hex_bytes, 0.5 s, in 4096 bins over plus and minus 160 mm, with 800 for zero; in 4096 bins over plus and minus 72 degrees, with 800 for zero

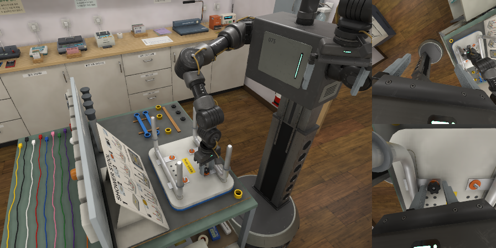R 85 811 722, -1 100 0, -80 -1 -60, 41. L 385 319 574, 0 100 0, -96 0 29, 110. Base. Camera 876, 0 61 79, 100 1 0

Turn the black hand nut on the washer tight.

805800801809806D37CC9800800800800800800000800800800
